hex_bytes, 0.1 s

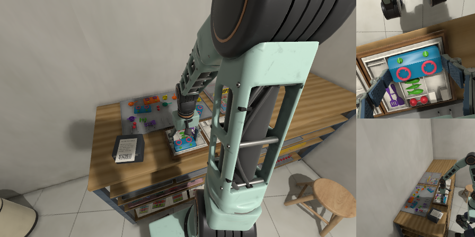R 29 554 406, 0 100 0, -95 0 -32, 106. Base. Camera 602, 0 70 71, 100 0 0

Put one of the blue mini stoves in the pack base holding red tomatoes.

7FF80180E8008008004D6800800800
